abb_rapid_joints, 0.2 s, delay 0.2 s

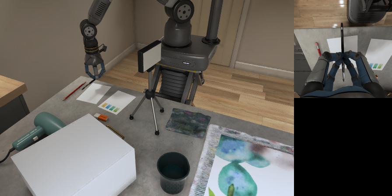R joints 46 47 98 0 35 -89, 303 -291 70, -1 0 -100, 72 69 -1, 6, tips 0 -9 122, 9 0 122, 0 10 122, -10 0 122. Torso joints 249. Camera 1030 334 625, -72 -36 -59, -44 90 -1
MoveAbsJ [45.7,47.1,97.8,-0.5,35.3,-88.9], vmax, fine, tool0;
g_MoveTo 5.7;
Set_thumb [0.0,-8.8,121.5];
Set_index [9.2,0.0,121.7];
Set_middle [0.0,10.3,121.7];
Set_ring [-10.1,0.0,122.0];
Set_torso [249.0];

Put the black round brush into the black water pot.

MoveAbsJ [45.6,47.1,97.5,-0.5,35.9,-88.3], vmax, fine, tool0;
g_MoveTo 0.0;
Set_thumb [0.0,-5.4,119.8];
Set_index [2.4,0.0,117.7];
Set_middle [0.0,3.2,117.6];
Set_ring [-3.0,0.0,118.6];
